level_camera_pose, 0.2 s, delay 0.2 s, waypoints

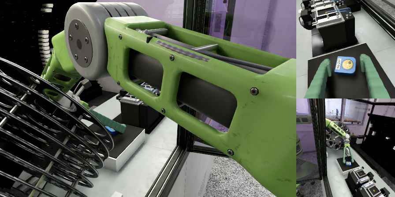R -152 448 771, 45 68 58, 79 0 -61, 84. Camera 547, 0 40 92, 100 1 0
R462612443545568558579500439084

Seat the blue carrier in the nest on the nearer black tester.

R462612443544568558580500440036
